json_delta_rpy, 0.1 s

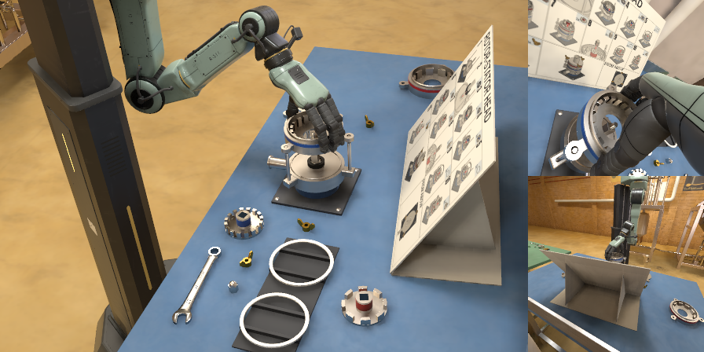R 276 -326 163, -2 -4 -100, 13 -99 4, 115, tips 20 -14 146, 27 132 144, 5 130 150, -16 123 146. Base. Camera -520 -1422 1110, 40 67 -62, 81 -57 -9

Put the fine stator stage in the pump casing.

{"arm": {"position": {"x": 0.4, "y": 0.2, "z": -2.6}, "grip": 0.96}}
